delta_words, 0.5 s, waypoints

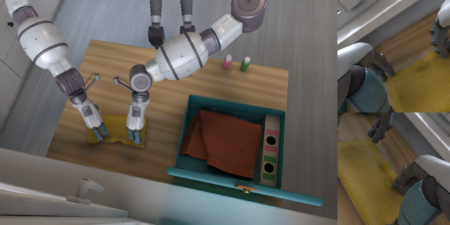R -344 1087 383, -1 100 0, 41 0 -91, 79, tips 21 11 153, 30 111 155, 6 109 154. L -173 1060 362, 0 100 0, 12 0 99, 85, tips 21 -5 154, 30 -111 155, 6 -111 154. Camera 1873, -4 93 37, 100 4 0

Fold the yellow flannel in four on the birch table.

R left 1 up 15 away 1 ccw 2 close 1t500498500i500497500m500498501 L right 5 up 15 near 1 cw 5 close 4t500497500i500504500m500504500
